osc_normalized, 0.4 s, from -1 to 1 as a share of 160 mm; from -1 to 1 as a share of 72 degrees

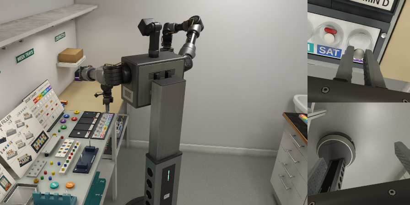R 484 -447 1287, 0 0 -100, 0 -100 0, 110. L 535 69 948, 0 0 -100, 78 -63 0, 17. Base. Camera -1284 973 1932, 73 -55 -41, -58 -81 5

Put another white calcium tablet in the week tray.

[0.000, 0.000, 0.000, 0.000, 0.000, 0.000, -1.00, -0.003, 0.000, 0.000, 0.000, 0.000, 0.000, 0.42, 0.000, 0.000, 0.000]
